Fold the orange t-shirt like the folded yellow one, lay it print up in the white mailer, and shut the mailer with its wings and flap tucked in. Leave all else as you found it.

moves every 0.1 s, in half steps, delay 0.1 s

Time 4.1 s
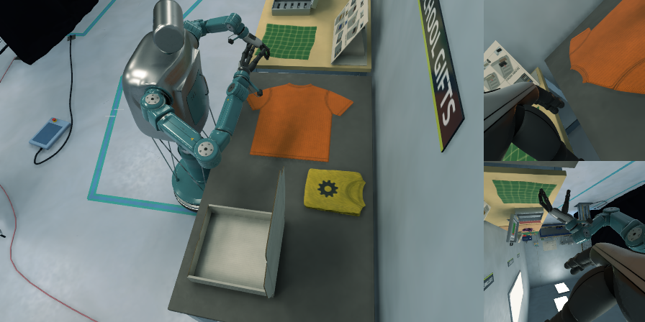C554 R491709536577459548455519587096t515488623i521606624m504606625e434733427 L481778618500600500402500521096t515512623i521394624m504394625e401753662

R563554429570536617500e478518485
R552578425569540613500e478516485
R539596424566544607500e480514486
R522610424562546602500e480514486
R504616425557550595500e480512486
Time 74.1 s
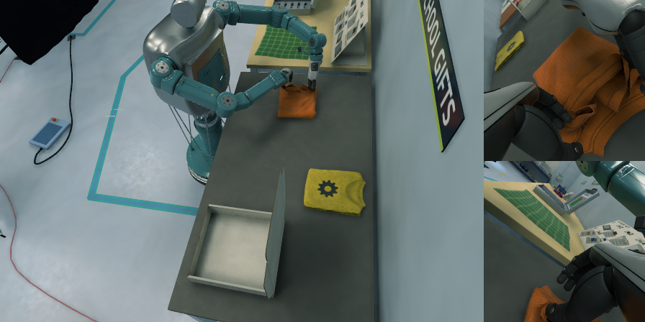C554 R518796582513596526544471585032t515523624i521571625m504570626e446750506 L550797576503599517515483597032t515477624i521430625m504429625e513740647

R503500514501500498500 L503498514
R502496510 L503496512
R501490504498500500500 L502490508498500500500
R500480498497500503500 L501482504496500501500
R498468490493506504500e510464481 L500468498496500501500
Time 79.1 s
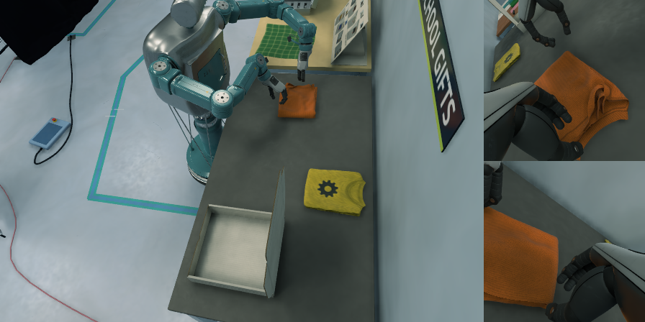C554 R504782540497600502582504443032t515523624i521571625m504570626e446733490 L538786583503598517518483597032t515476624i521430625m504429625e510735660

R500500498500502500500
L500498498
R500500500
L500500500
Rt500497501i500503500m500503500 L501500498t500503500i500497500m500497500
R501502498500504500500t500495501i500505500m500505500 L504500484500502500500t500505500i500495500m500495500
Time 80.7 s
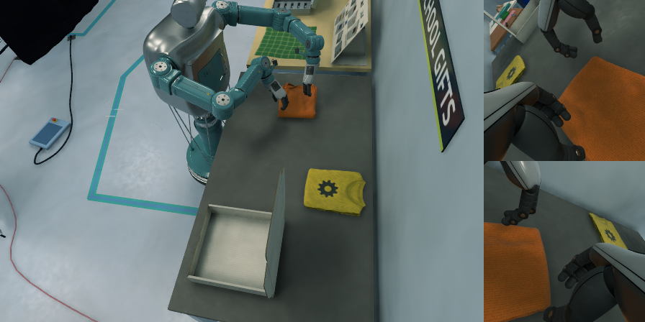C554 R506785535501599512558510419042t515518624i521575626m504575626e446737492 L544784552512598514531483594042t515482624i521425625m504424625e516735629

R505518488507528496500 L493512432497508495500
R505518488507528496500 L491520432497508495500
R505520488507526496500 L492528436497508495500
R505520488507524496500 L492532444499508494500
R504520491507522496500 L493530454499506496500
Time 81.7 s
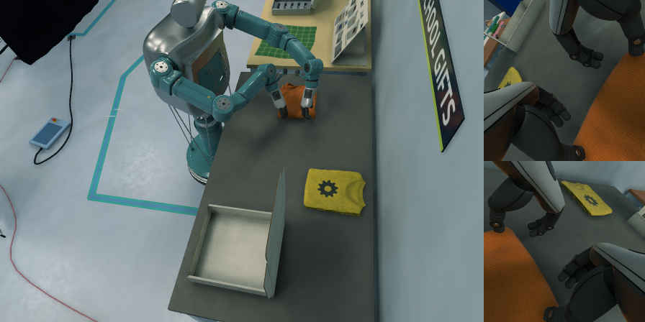C554 R509793530513597520523517404042t515518624i521575626m504575626e445744494 L541794525520598510541483590042t515482624i521425625m504424625e509738602

R500500500
hold
hold
R500506500 L500504500
R500512502 L500510500
R500516502 L500518500
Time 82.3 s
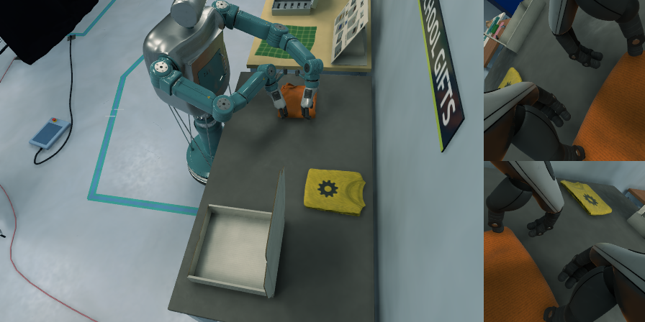C554 R509794530513597520523517404042t515518624i521575626m504575626e444744495 L541794525520598510541483590042t515482624i521425625m504424625e510738602

R500520502 L502520501
R500522502 L502522501
R499522502 L500522502
R499520502 L500520502
R500518500 L500518502
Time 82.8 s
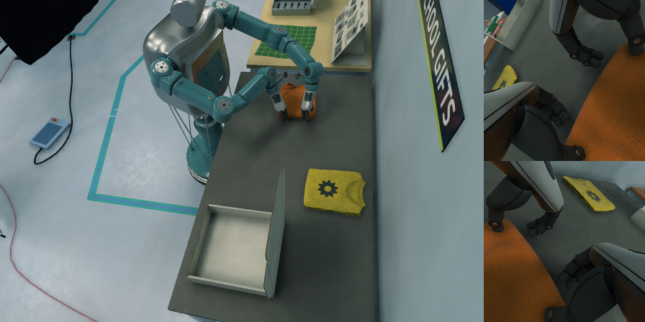C554 R509800531513597520523517404042t515518624i521575626m504575626e444747496 L541800526520598510541483590042t515482624i521425625m504424625e508741601

R500512500 L500512502
R500508500 L500508500
R500506502m500501500
L500504500
hold
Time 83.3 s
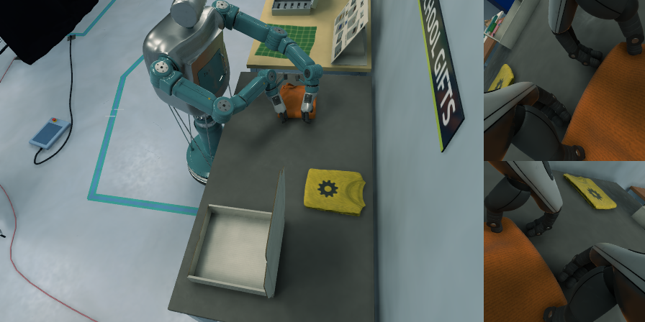C554 R509802531513597520523517404042t515518624i521575626m504575625e444748496 L541802526520598510541483590042t515482624i521426625m504424625e508741601

R500504502502500500500
Rt500501500i500499500 Lt500498500
R499506502t500505500i500495500m500496501 L502504501t500494500i500504500m500504500
R499506504 L503504503502500500500
R498506507504500501500t500505500i500494500m500496500 L503504505504500499500t500495500m500504500
R498504509507500502500t500505500i500494500m500495500 L503504505504500499500t500496500i500503500m500504500
R498504507t500505500i500494500 L503502505505500497500t500496500i500503500m500504500
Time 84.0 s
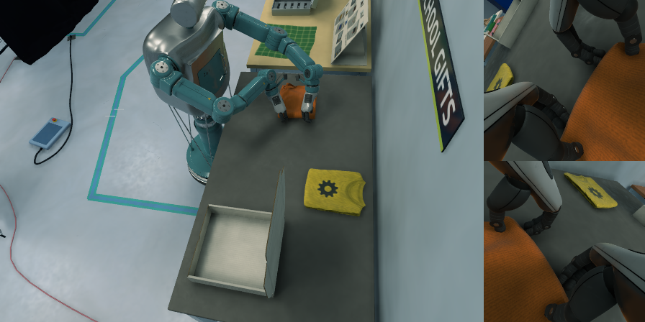C554 R509802532513597521523518404032t516523625i521569626m504570625e443748496 L541802526520597511541482589032t515476624i521429625m504429625e508741601

R500504506504500501500t499505500i500494500m500496501 L504502507505500497500t500496500m500504500
R500502506506500500500t499505500i500494500m500496501 L504502507506500499500t500496500i500503501m500504501
R498502507509500502500t500505500i500494500m500496501 L503502505506500499500t500496500i500503501m500504501
R497504505507498502500t500505499i500493499m500495500 L501504506507500496500t500496500i500504500m500505500
R499504504507500502500t500506500i500493500m500495500 L504504507507500496500t500496500i500506500m500506500
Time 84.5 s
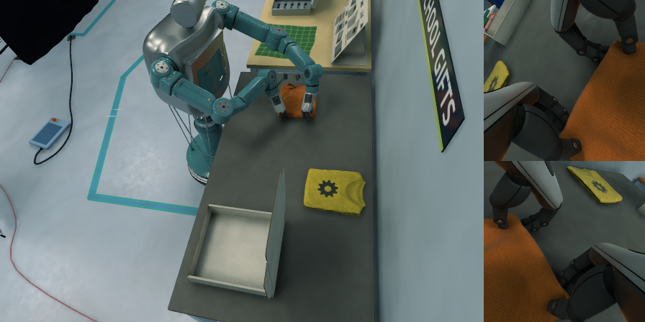C554 R509802533512596527522524405017t515529625i521561626m504562625e443749496 L542802527522596515540477589022t516471625i521433626m504435626e508740600

R499502504507500502500i500493500m500495500 L503504505507500496500t500495500i500506500m500506500
R499502502506500500500t499505500i500493499m500495500 L503504503505500497500t499495500i500506500m500506500
R499502502504500501500t499507500i499491499m500495500 L503504505506500499500t499494499i500507499m500507499
Rt499507499i499492498m500495500 L503504505504500499500t499493499i500507499m500507499
R500502502502500501500t499503499i499497499m500494500 Lt499493499i500507499m500507499
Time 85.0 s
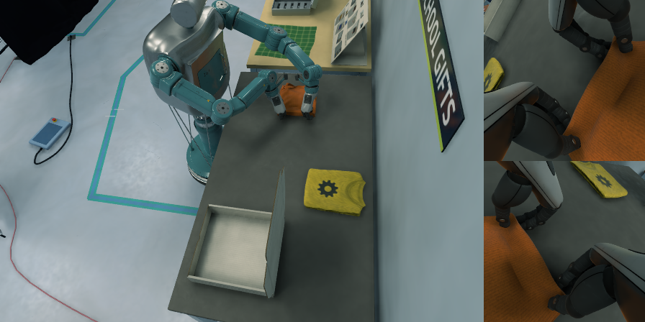C554 R508802534510594531522528407007t516533626i522554627m504555626e442749495 L542802529524595520540471587009t516467625i521441626m504445626e507739599

Rm500493499 Lt499499500i500506500m500506500
Rm500493499 Li500502499m501507499
Rt500513497i499492498m500497498 Lt500495499i500503499m501503499
Rt501520494i499487496m501496497 Lt500486496i500507497m501504497
Rt501525492i499484494m501494496 Lt501479493i499512496m500506496
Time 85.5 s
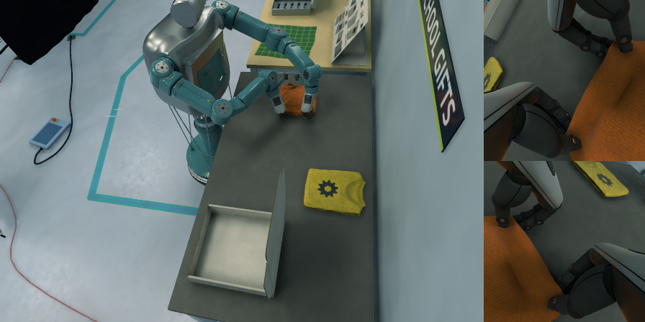C554 R508802534510594532522529407004t516533625i521554627m504551626e442750495 L542802529525595520540471587007t516468626i521444626m504448626e507739599

Ri499484493 Lt501476492i499514495m500508496
hold
Rt501524491 L502502500
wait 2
Li498513495
hold
Lt501477492
R500502500
R500492502498500499500 L502492501e506490507
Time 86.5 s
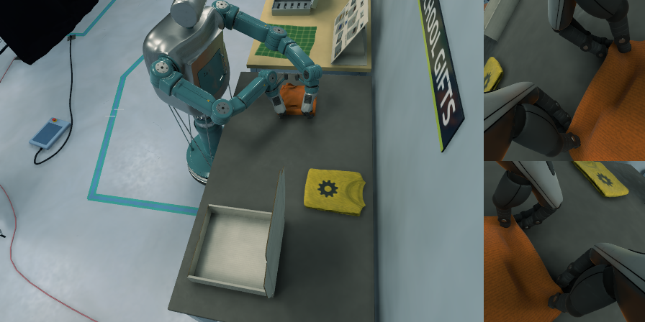C554 R508802534510594532522530407003t517534625i523553626m504551626e442749495 L542802529525595520540471587004t516466625i521445626m503448626e507739599

R500480506496500499500 L501480506496500501500
R500466510494500500500e513478503 L502466510494500501500
R499456511494500500500 L503456512495500503500
R499452511493500498500 L502452510495500503500
R496452509493500498500e513468503 L502450508493500504500
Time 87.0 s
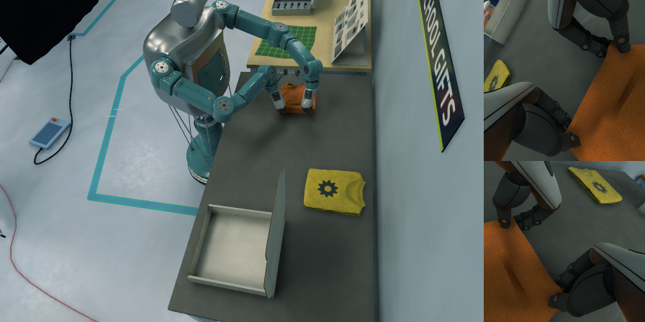C554 R508794536511595528522525406003t517535625i523553626m504551626e445745496 L543794531523596517540474588004t516465625i521445626m503448626e511736605

R496452509492498500500e517454502 L500448508491500504500i499514494
R496450509490498500500e519446501 L500448510491498504500
R496452509490498500500e519446503 L500450508491498504500
R496452507492498500500e516446504 L500450508491498504500
R495452505491498498500e514444505 L500448508490498502500
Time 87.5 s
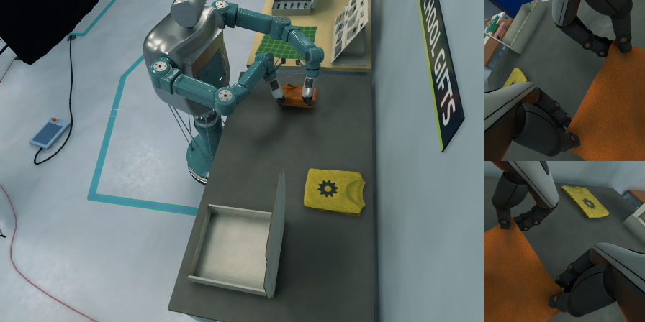C554 R508783538512597521523518404003t517535625i523553626m504551626e449734497 L542783533520597511540482590004t516465625i521445626m503448626e514733611

R495454505491498498500e512444505 L500450506490500502500
R495470505e507464504 L499468504495500503500
R499488502498500500500
hold
hold
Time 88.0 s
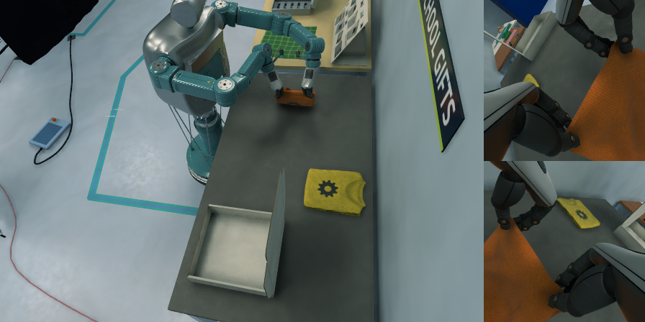C554 R507773539513598515524512404002t517535625i523553626m504551626e451724498 L542774534517598505540488591004t516465625i521445626m503448626e515731615

L502498500
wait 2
R496480501496498501500e502478501 L500478502496498501500
R494460501494496500500e504452501 L499458504492496502500
R492450500492494500500e502440501 L495448505493492504500
R489452499492494502500e498442499 L495450505493490504500
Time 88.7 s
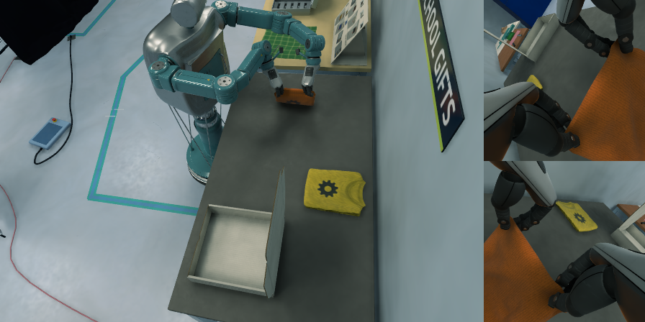C554 R506768539513598512526509404002t517535625i523553626m504551626e452715498 L541768534516599503538491592004t516465625i521445626m503448626e516729618

R488452495492492502500e495450497 L495450505493490504500
R488454493492492500500e495462495 L495450505493492504500
R489454490492492500500e493458496 L493452506493490504500
R487458491490492500500e488448495 L491456504491488504500
R487466489492488500500e486446495 L491462506491484504500
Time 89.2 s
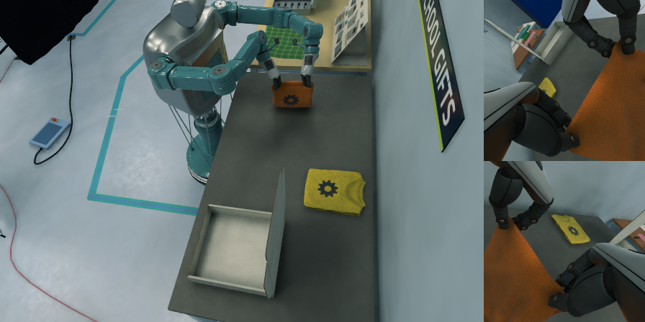C554 R503757537512599506532502405002t517535625i523554626m504551626e451706497 L539757535512599499531497595004t515465625i521445626m503448626e517726621

R489474488492482500500e481446488 L491470506493480504500
R490478484492480500500e477448483 L489476507493478504500
R487480483494480500500e475454483 L487478507492478502500
R487480481494482500500e476468477 L488480509492478502500
R486482479494482500500e478478477 L485480508493480504500
